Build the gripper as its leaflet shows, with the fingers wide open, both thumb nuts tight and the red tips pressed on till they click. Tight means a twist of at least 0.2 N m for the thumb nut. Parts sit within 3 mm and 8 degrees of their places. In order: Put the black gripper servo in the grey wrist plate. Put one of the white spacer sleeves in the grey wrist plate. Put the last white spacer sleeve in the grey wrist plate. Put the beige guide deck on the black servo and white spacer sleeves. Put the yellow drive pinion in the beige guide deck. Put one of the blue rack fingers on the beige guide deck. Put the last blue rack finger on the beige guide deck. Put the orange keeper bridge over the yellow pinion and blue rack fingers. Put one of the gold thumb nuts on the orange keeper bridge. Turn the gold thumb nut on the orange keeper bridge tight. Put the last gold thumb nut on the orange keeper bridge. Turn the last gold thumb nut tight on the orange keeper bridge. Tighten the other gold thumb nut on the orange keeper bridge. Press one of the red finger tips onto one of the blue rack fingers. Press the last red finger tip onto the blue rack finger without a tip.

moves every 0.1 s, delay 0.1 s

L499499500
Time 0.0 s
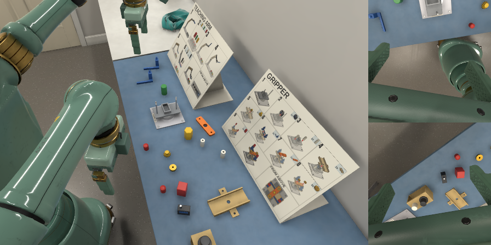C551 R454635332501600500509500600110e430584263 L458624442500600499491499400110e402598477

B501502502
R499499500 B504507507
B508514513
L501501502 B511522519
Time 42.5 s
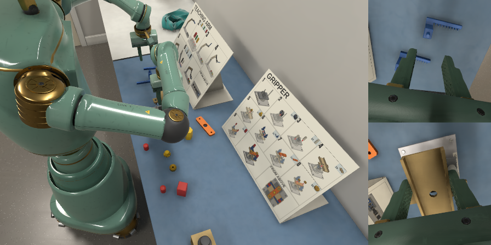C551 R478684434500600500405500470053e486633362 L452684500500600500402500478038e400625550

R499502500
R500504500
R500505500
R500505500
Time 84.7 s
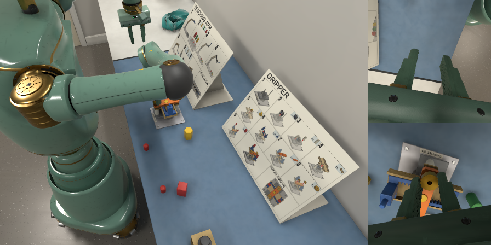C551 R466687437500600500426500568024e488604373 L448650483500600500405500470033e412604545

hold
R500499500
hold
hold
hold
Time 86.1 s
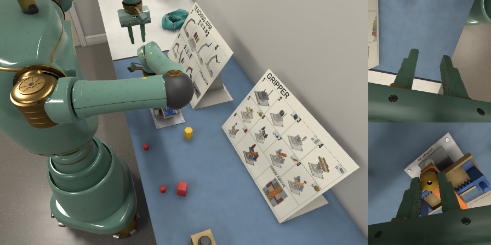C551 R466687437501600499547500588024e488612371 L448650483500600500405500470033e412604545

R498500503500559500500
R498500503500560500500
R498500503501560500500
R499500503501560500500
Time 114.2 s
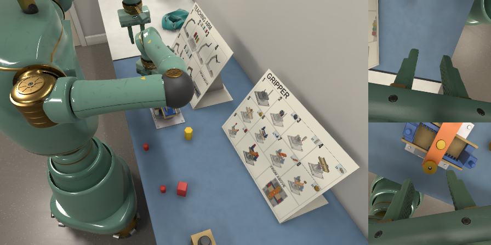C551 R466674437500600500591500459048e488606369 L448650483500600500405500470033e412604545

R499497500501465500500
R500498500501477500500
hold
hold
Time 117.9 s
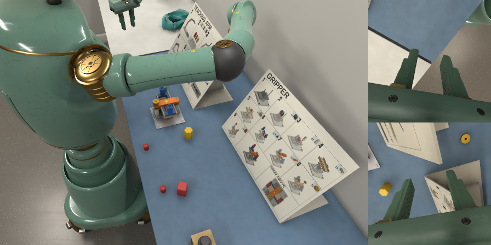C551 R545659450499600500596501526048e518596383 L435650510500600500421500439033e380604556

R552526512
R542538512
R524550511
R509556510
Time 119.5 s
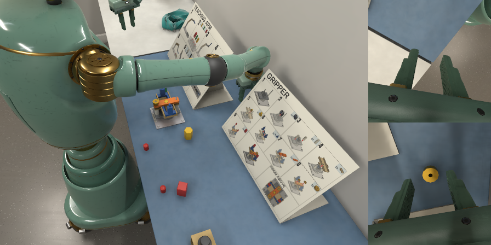C551 R563706456500600500594500533048e513627409 L435650510500600500421500439033e380604556

R500514499
R500507500
hold
hold
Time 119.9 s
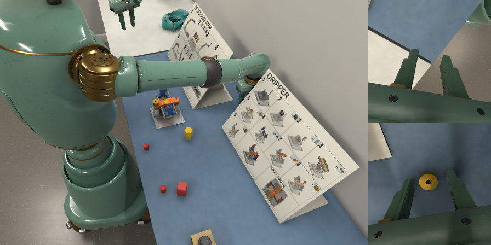C551 R563710456500600500594500533048e511631412 L435650510500600500421500439033e380604556

hold
R500499500500500500467
hold
hold
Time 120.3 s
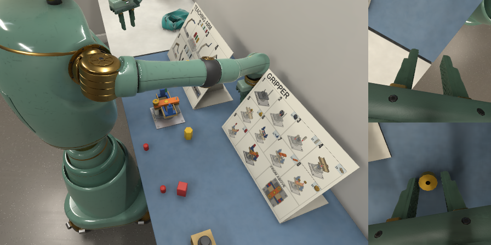C551 R564710456500600500594500533024e511631412 L435650510500600500421500439033e380604556

hold
R499493499
R499483499
R500472499
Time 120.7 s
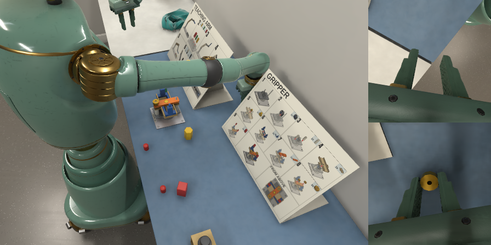C551 R564705456500600500594500533024e513628410 L435650510500600500421500439033e380604556

R499465500
R499470500
R499485499
hold
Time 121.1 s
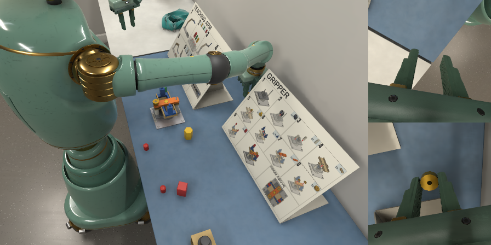C551 R563696456500600500594500533024e516621405 L435650510500600500421500439033e380604556

R500499500
R500499500
R498491499500499500500
R495478498500497500500
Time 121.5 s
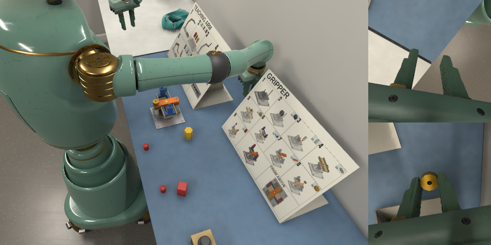C551 R563695456500600500594500534024e516620405 L435650510500600500421500439033e380604556

R491463497500495500500
R488451496500493500500
R484444495500490500500
R480443493500488501500
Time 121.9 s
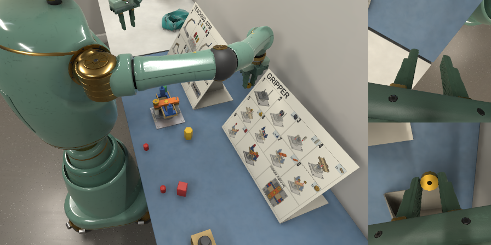C551 R559676455501600500590499543024e518607395 L435650510500600500421500439033e380604556

R471448490500487501500
R460458487499486501500
R450472483499485501500
R443485481499484501500
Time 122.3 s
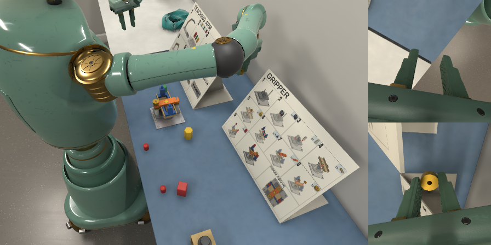C551 R540658448502600500578499563024e518595381 L435650510500600500421500439033e380604556

R440494481500484502500
R439498483500484502500
R441500493499483501500
R444500511499483501500
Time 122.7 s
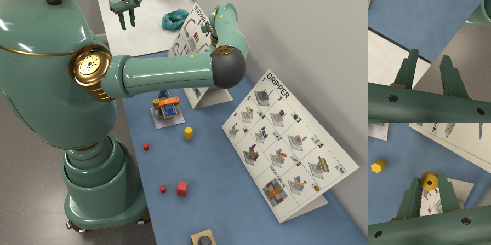C551 R516658444501600500561499579024e517594371 L435650510500600500421500439033e380604556

R453499531500483501500e502491536
R467500548500484501500e500492551
R478500557500484501500
R483502561500485501500
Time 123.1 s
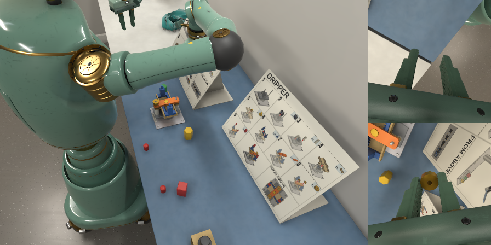C551 R503658464500600499541501591024e516591391 L435650510500600500421500439033e380604556

R485507560501486500500
R487515558501487500500
R488523550501489500500
R490530541501491500500
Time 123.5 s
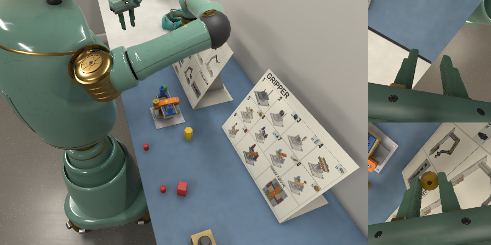C551 R498665486500600499525501597024e511595415 L435650510500600500421500439033e380604556

R493531530502493500500
R495528520502495500500
R497520512501497500500
R498509505
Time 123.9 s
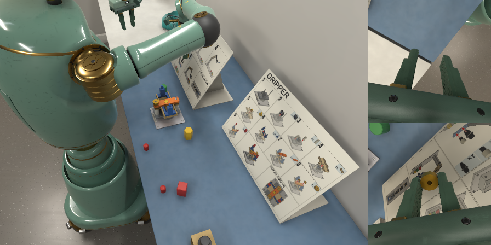C551 R496675494500600500519500598024e507602424 L435650510500600500421500439033e380604556

hold
hold
R500500500
B498500496
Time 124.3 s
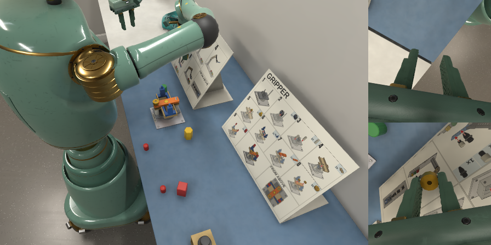C551 R496675494500600500518500598024e507603424 L435650510500600500421500439033e380604556

B490502484
B480505467
B470507451
B464508440
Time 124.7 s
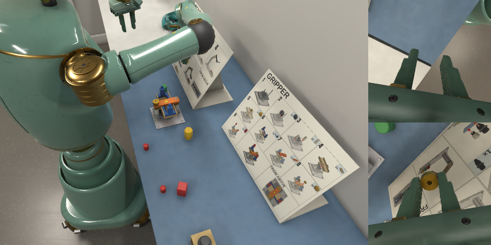C551 R495675478500600500529500596024e500603411 L436650500500600500415500448033e385604553

B460509434
B459510432
B462509438
B468508448
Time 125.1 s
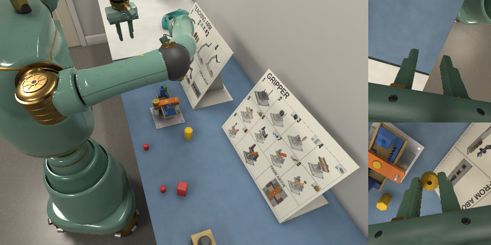C551 R488675451500600500546500589024e481603383 L434650483500600500406500465033e395604544

B478505463
B488502480
hold
hold
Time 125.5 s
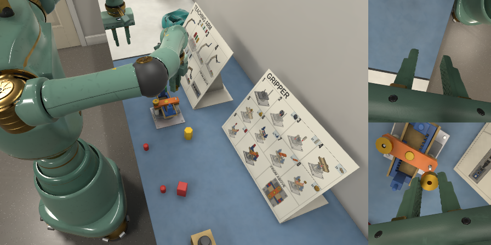C551 R486676443500600500551500586024e473603374 L434650479500600500405500470033e398604541

hold
hold
hold
hold
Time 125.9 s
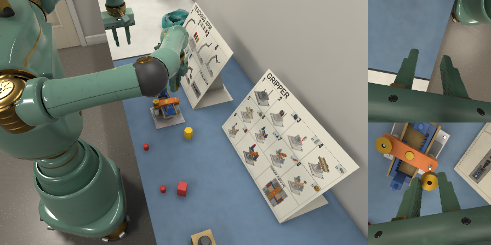C551 R486675444500600500551500586024e473603374 L434650479500600500405500470033e398604541

R500502501
R500506501
R500512500
R500516500
R500512500
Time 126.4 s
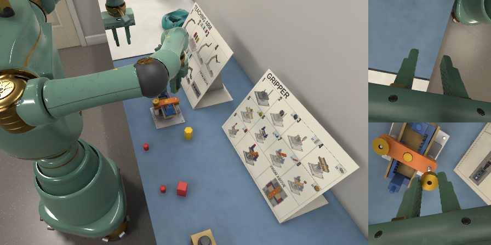C551 R486680444500600500551500586024e473606375 L434650479500600500405500469033e398604541

R499505500
hold
hold
hold
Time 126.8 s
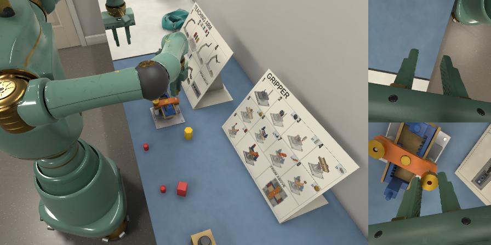C551 R486682444500600500551500586024e473607375 L434650479500600500405500469033e398604541

hold
hold
R499499499
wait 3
R500501500
R500503499
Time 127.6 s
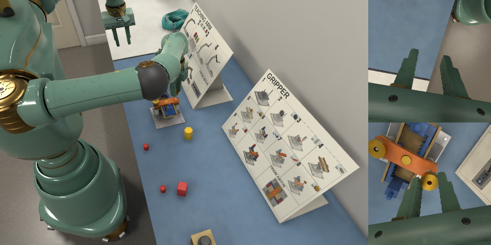C551 R486682444500600500551500586024e473607375 L434650479500600500405500469033e398604541

R500505499
R500505499
R500505500
R499505500
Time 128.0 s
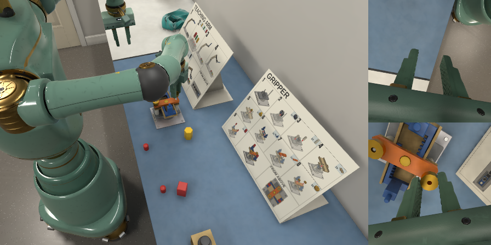C551 R487684444500600500551500586024e473608375 L434650479500600500405500469033e398604541

R499506499
R500506499
R500506499
R500499500
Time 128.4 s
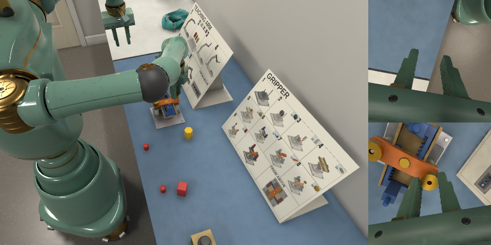C551 R486685444500600500551500586024e473609376 L434650479500600500405500469033e398604541

hold
hold
R499500499
hold
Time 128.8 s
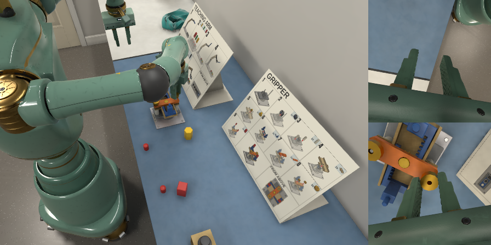C551 R486685444500600500551500586024e473609376 L434650479500600500405500469033e398604541

hold
hold
R500501499
R500502499
hold
hold
R500503499
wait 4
R500503498
R499503499
R498503500
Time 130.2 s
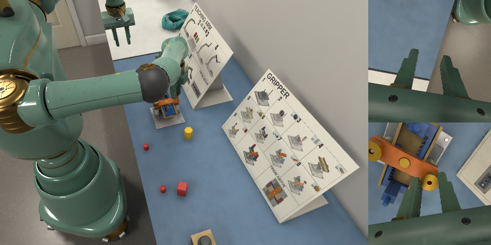C551 R486685443500600500551500586024e473609375 L434650479500600500405500469033e398604541

R499502500
R500501500
hold
R500501499
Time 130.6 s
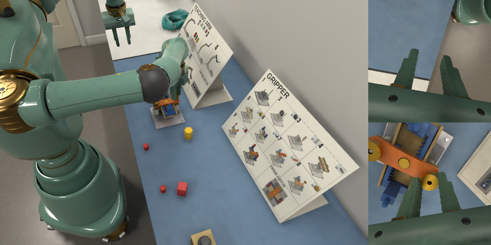C551 R486686443500600500551500586024e473609375 L434650479500600500405500469033e398604541

R500502500
R499503500
R499503500
R499503500
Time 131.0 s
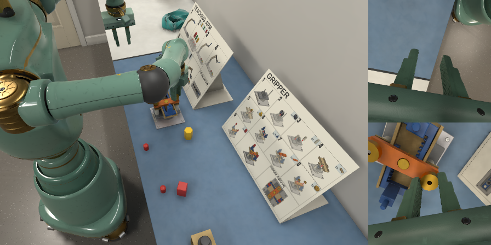C551 R487687443500600500551500586024e473610376 L434650479500600500405500469033e398604541

R499504500500500500500
hold
R499504499499500500500
hold
hold
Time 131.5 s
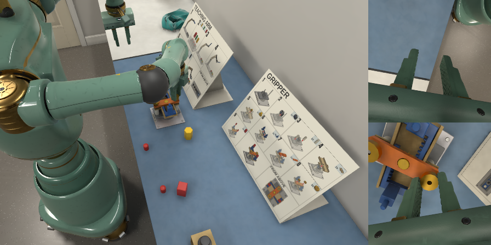C551 R487687443500600499551500586024e473610376 L434650479500600500405500469033e398604541

R499503499
hold
R500500500500500500500
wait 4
R500500500500522500505
R500500501500545500500
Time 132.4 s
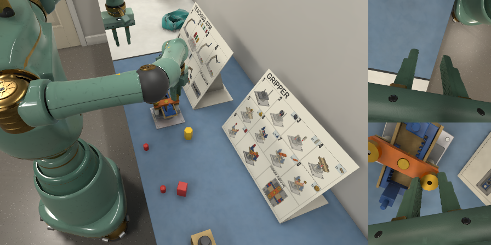C551 R487687443500600500568500573024e473610376 L434650479500600500405500469033e398604541

R500500501500554500500
R500500501500554500500
R500500501500555499500
R500500502500556499500
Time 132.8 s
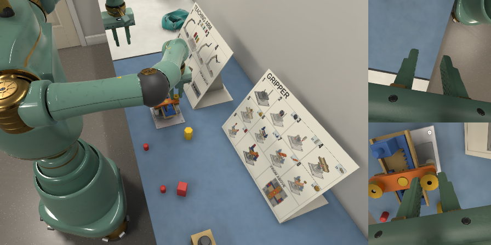C551 R486687443500600500600500503024e473613375 L434650479500600500405500469033e398604541

R501500502500556500500
R501500502500555499500
R501500502500555499500
R502500502500555499500
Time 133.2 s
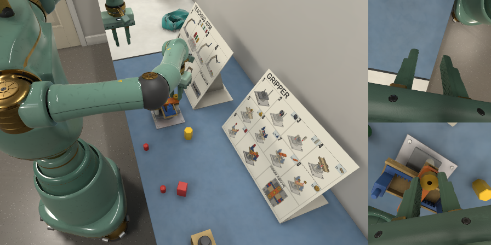C551 R486687443499600500571500430024e473615374 L434650479500600500405500469033e398604541

R502500502500555499500
R502500502500555499500
R503500502500555499500e499512498
R503500502500555499500
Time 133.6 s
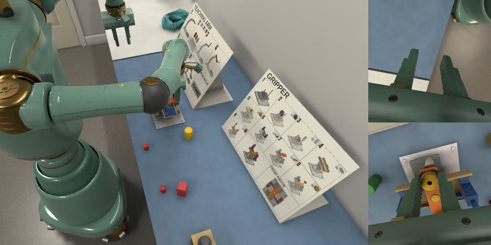C551 R486687443499600500509500400024e473619374 L434650479500600500405500469033e398604541

R503500502500555499500
R503500501500555498500
R503500501500556498500
R503500501500556499500
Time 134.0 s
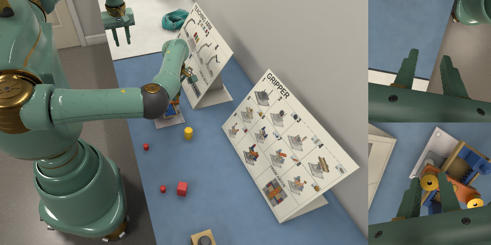C551 R486687443499600500427499432024e472623373 L434650479500600500405500469033e398604541

R503500500500555499500
R503500500500555499500
R503500500500555499500
R503500500499551499500
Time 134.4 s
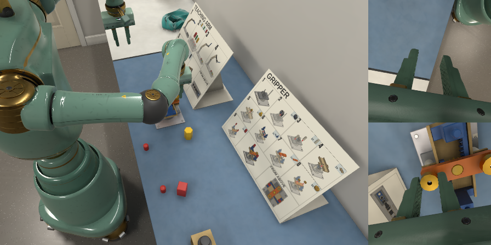C551 R486687443499600500400499494024e472628372 L434650479500600500405500469033e398604541

R503500500500533499500
R503500500500514499500
hold
hold
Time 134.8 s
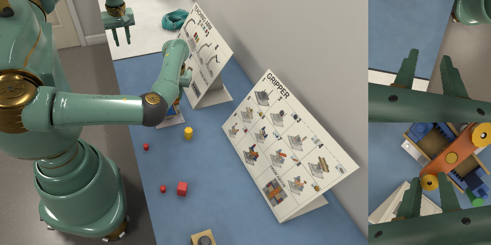C551 R486687443499600500403499524024e471630373 L434650479500600500405500469033e398604541

R500500500500500500500
hold
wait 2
R500499500
hold
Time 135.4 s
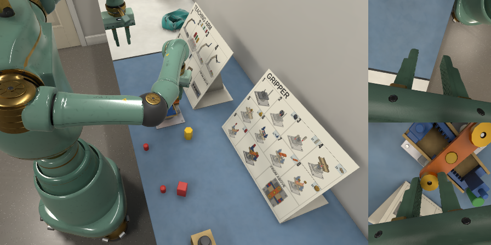C551 R486687443499600500403499525024e471630373 L434650479500600500405500469033e398604541

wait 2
R500499500500500500514
R501500500500499500510
R502500499500494499500
R501500499500475499500
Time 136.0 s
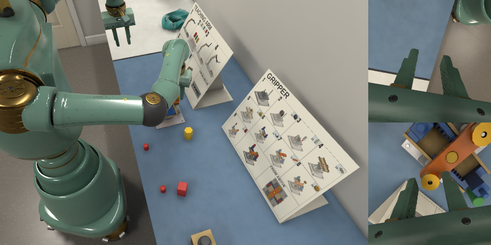C551 R487688443500600500402500521034e471629373 L434650479500600500405500469033e398604541

R500499500501455500500
R500499500501444501500
R499499500500442500500
R499499500500442500500
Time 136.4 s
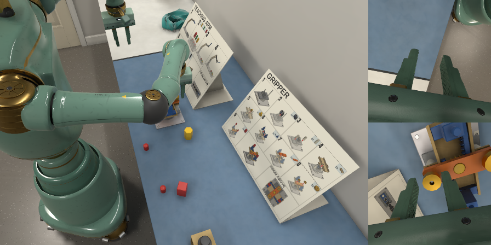C551 R487688443500600500408500460034e472625373 L434650479500600500405500469033e398604541

R499499500500441500500
R500499500501442500500
R499500500501441500500
R499500500500441500500
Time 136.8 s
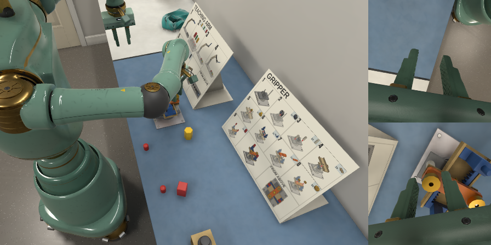C551 R487688444500600500481500402034e473620373 L434650479500600500405500469033e398604541

R499499500500442500500
R500499500500442501500
R500499500501441501500
R499499499501441500500
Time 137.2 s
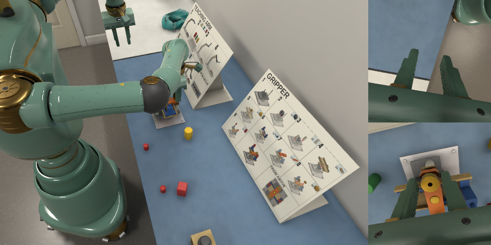C551 R487688444500600500552500415034e473616374 L434650479500600500405500469033e398604541

R499499499501441500500
R499499500500442500500
R500499500500442500500
R500499500500441500500
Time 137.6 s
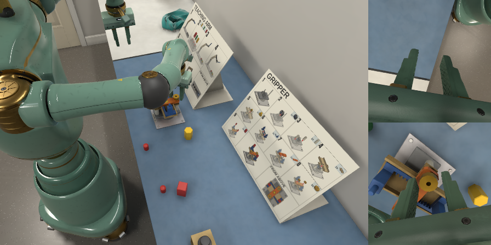C551 R487687444500600500600500495034e473612375 L434650479500600500405500469033e398604541

R499499500501441501500
R499499500501441501500
R499499500500441500500
R499500500500442500500
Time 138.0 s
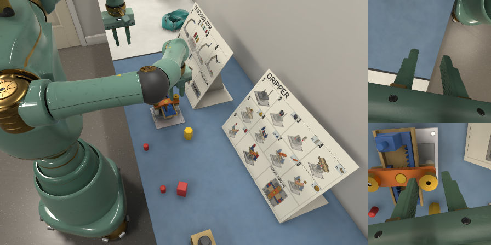C551 R487687444500600500576500564034e473610376 L434650479500600500405500469033e398604541

R500499500500445500486
R500499500500465500500
R499499500500487500500
hold
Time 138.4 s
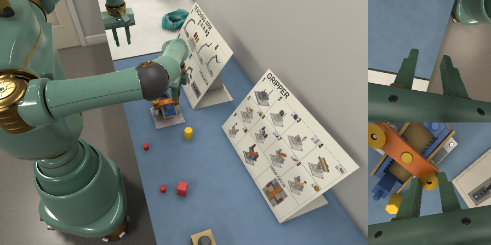C551 R487687443500600500524500597025e473608377 L434650479500600500405500470033e398604541

R500499501500504500500
R500500501500524500495
R500500501500546500500
R500500501500557500500e501509496
